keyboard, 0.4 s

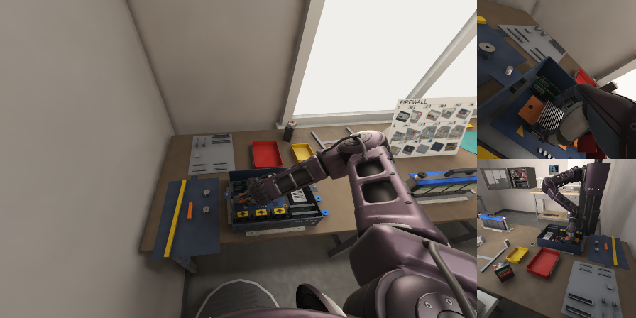R 52 600 343, 1 100 -1, -6 1 100, 39, tips 13 11 105, 20 63 105, 5 63 105, -8 36 47, -18 35 43. Base. Head -12 48. Camera 662, 0 74 67, 100 0 0

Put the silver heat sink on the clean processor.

> f9 x15
